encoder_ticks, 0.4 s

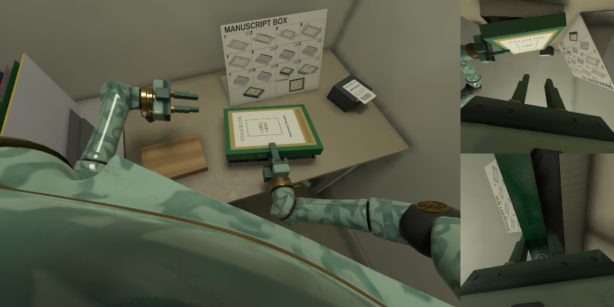R joints 52 11 -125 78 -27 -80 63, 434 23 883, 87 47 -17, -14 -10 -98, 35. L joints -1 21 21 94 120 -93 -63, 426 297 1003, 52 -80 -30, 85 48 22, 32. Torso joints 460. Base. Camera 89 26 1478, 41 18 -89, 41 -91 0
2636,2173,622,2933,1741,1136,2763,35,2037,2289,2285,3115,3409,986,1328,32,460,0,0,2048

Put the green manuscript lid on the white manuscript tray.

2615,2170,626,2908,1722,1128,2777,25,2036,2289,2286,3118,3409,987,1329,32,460,0,0,2048
